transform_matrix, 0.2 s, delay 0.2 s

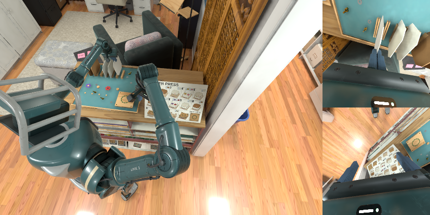R 372 -187 1321, 0 0 -100, 0 100 0, 110. L 664 416 1052, 32 5 -94, -48 87 -11, 1. Base. Camera 77 -457 1952, 43 30 -85, 59 -81 1
right matrix: -1.000 0.000 0.001 0.372 0.000 1.000 0.001 -0.187 -0.001 0.001 -1.000 1.321; gripper: 0.110
left matrix: -0.816 -0.480 0.323 0.664 -0.490 0.870 0.054 0.416 -0.307 -0.114 -0.945 1.052; gripper: 0.001
base: 0.000 0.000 0.000

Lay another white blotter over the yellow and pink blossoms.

right matrix: -1.000 0.000 0.001 0.373 0.000 1.000 0.001 -0.187 -0.001 0.001 -1.000 1.321
left matrix: -0.756 -0.433 0.491 0.677 -0.592 0.772 -0.231 0.322 -0.279 -0.466 -0.840 1.075; gripper: 0.000
